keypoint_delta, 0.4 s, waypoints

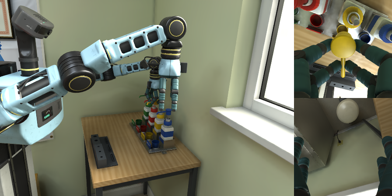R 74 221 670, 0 100 0, 7 0 100, 112, tips 19 -66 131, 19 66 131, -19 66 131, -19 -66 131. L 52 403 1184, -1 100 -1, 66 0 -76, 21, tips 18 19 129, 19 -18 130, -19 -8 127, -19 9 127. Base. Camera 642, 1 31 95, 100 -4 0

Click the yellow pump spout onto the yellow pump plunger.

R500500500499501500499500500 L529470504485500509522500496t500483493i500531483m500518490r500483491 B500500500
